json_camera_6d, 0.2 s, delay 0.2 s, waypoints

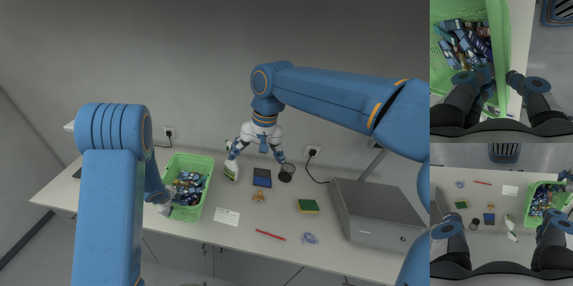R 121 34 505, 0 77 64, -98 -13 16, 115, tips 0 -72 116, 15 70 117, -15 70 117. L -184 260 739, 7 54 84, -20 83 -51, 9, tips 0 17 116, 15 -15 118, -15 -15 118. Camera 1783, 0 -77 -64
{"right": {"position": [0.121, 0.034, 0.505], "rotation": [-0.208, 0.628, -0.750, -0.978, -0.134, 0.160], "gripper": 0.115, "thumb": [0.000, -0.072, 0.116], "index": [0.015, 0.070, 0.117], "middle": [-0.015, 0.070, 0.117]}, "left": {"position": [-0.184, 0.260, 0.739], "rotation": [0.977, 0.135, -0.167, -0.203, 0.833, -0.515], "gripper": 0.009, "thumb": [0.000, 0.017, 0.116], "index": [0.015, -0.015, 0.118], "middle": [-0.015, -0.015, 0.118]}}

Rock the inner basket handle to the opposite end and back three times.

{"right": {"position": [0.120, 0.034, 0.505], "rotation": [-0.208, 0.628, -0.750, -0.978, -0.133, 0.160], "gripper": 0.115, "thumb": [0.000, -0.072, 0.116], "index": [0.015, 0.070, 0.117], "middle": [-0.015, 0.070, 0.117]}, "left": {"position": [-0.187, 0.271, 0.745], "rotation": [0.977, 0.135, -0.163, -0.201, 0.833, -0.515], "gripper": 0.009, "thumb": [0.000, 0.016, 0.116], "index": [0.015, -0.013, 0.118], "middle": [-0.015, -0.015, 0.117]}}
